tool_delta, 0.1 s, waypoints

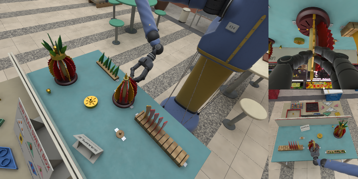R 77 635 643, -57 58 -58, 70 -3 -72, 0, tips 0 -11 176, 15 10 178, -15 10 178. Base. Camera 813, 10 76 65, 99 -13 0

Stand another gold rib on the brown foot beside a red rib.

R500500500500499500500t500495500i500504500m500504500 B500500500
